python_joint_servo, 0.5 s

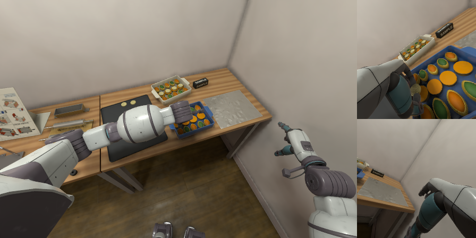R joints -15 27 19 129 26 -35 7, 516 -413 935, 56 -1 -83, 83 -2 56, 86, tips 21 -14 152, 22 130 153, 9 54 93. L joints 49 33 -64 113 11 -100 91, 601 96 853, 0 0 -100, -86 -51 0, 17, tips 24 -32 133, 26 -83 135, 9 -54 84. Torso joints 548. Base. Head 9 53. Camera 129 11 1518, 59 9 -80, 15 -99 0
right.servo_j([-0.265, 0.467, 0.326, 2.243, 0.450, -0.606, 0.131])
right.gripper.move(0.086)
right.move_thumb(0.021, -0.014, 0.152)
right.move_index(0.022, 0.130, 0.153)
right.move_middle(0.009, 0.054, 0.093)
left.servo_j([0.859, 0.582, -1.122, 1.965, 0.189, -1.752, 1.582])
left.gripper.move(0.017)
left.move_thumb(0.024, -0.032, 0.133)
left.move_index(0.026, -0.083, 0.135)
left.move_middle(0.009, -0.054, 0.084)
torso.move(0.548)
base.move(0.000, 0.000, 0.000)
head.move(0.156, 0.931)

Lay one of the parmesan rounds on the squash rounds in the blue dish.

left.servo_j([0.833, 0.576, -1.132, 1.928, 0.159, -1.709, 1.590])
left.gripper.move(0.013)
left.move_thumb(0.024, -0.034, 0.132)
left.move_index(0.026, -0.080, 0.134)
left.move_middle(0.009, -0.054, 0.085)
